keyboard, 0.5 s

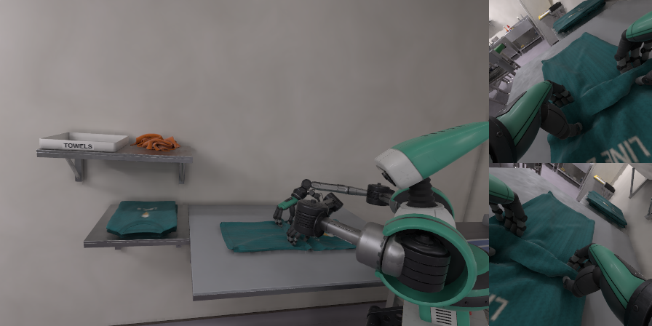R 242 516 1214, 1 99 -16, -97 -3 -25, 20, tips 16 34 122, 21 66 124, 4 70 124, -12 68 122, -27 69 109. L 277 516 1067, -7 99 15, 98 3 20, 50, tips 15 -14 124, 21 -78 126, 4 -79 125, -12 -82 121, -28 -80 109. Base. Camera 1354, 2 19 98, 100 -9 0

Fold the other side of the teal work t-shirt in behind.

R> z17 thumb -1 -11 1 index 0 6 1 middle 0 3 1 ring 0 8 0 little 0 8 0 L> r1 x35 thumb 2 -32 -6 index 0 16 -3 middle 0 11 -2 ring 0 11 0 little 0 7 0
